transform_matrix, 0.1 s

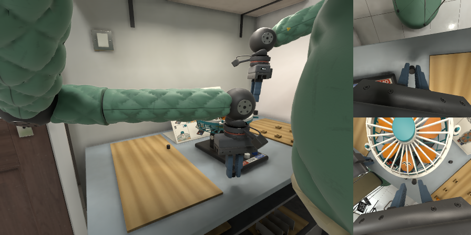R 603 -216 1033, -2 9 -100, 90 -43 -6, 31. L 443 -25 844, -1 0 -100, 16 99 0, 15. Base. Camera 66 251 1139, 93 -26 -26, -28 -96 -3
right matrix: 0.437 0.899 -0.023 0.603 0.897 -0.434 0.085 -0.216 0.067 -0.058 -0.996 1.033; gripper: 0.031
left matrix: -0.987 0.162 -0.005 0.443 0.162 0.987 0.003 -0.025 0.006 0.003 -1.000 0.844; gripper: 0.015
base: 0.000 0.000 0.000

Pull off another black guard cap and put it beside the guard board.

right matrix: 0.507 0.862 -0.010 0.597 0.862 -0.507 0.008 -0.228 0.002 -0.012 -1.000 1.013
left matrix: -0.989 0.147 0.002 0.441 0.147 0.989 -0.003 -0.025 -0.002 -0.002 -1.000 0.823; gripper: 0.000
base: 0.000 0.000 0.001
